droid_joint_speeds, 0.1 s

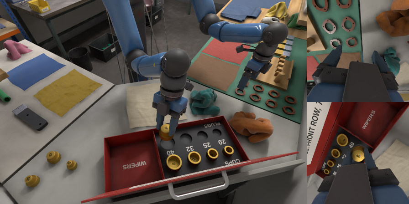R joints 10 26 101 -16 -112 59, 586 -363 145, 20 -29 -94, -96 -25 -13, 38. L joints -12 39 74 0 -113 12, 630 100 105, 0 0 -100, 0 -100 0, 94. Torso joints 615. Base. Camera 782 -570 625, -50 40 -77, 64 77 -2

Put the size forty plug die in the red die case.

[0.01, 0.07, -0.29, 0.12, 0.04, 0.07, 1.00, 0.00, 0.00, 0.00, 0.00, 0.00, 0.00, 0.00, 0.000, 0.000, 0.000, 0.00]
